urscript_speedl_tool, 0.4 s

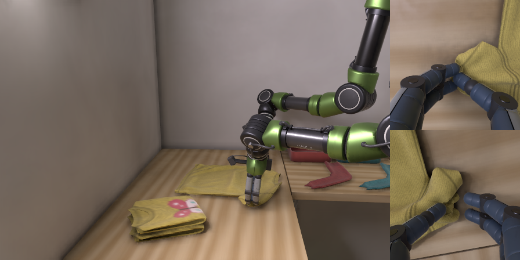R 245 434 1332, -11 99 3, 29 0 96, 22, tips 0 -20 144, 12 19 146, -12 19 146. L 158 443 969, -10 99 3, 31 0 95, 0, tips 0 6 145, 12 -3 147, -12 -3 146. Base. Camera 467, -1 23 97, 100 3 0

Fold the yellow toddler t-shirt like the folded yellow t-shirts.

speedl(in_tool([-0.003, -0.001, 0.026, 0.01, -0.06, -0.02]), a=5) # right
rq_move(194) # right
set_thumb([0.000, 0.000, 0.000]) # right
set_index([0.000, 0.000, 0.000]) # right
set_middle([0.000, 0.000, 0.000]) # right
speedl(in_tool([0.000, 0.000, 0.000, 0.00, 0.00, 0.00]), a=5) # left
rq_move(255) # left
set_thumb([0.000, 0.000, 0.000]) # left
set_index([0.000, 0.000, 0.000]) # left
set_middle([0.000, 0.000, 0.000]) # left
set_base([0.000, 0.000, 0.000])
